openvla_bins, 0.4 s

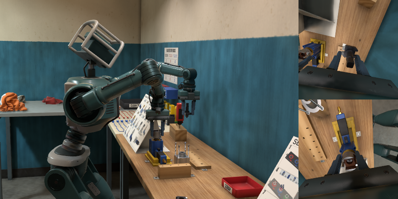R 40 171 1763, -2 99 14, -97 2 -24, 42. L 209 72 1892, -2 99 15, 97 -1 24, 42. Base. Camera 548, 2 -99 -14

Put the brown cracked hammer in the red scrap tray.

128 119 127 128 128 128 73 128 128 128 128 128 128 73 128 128 128
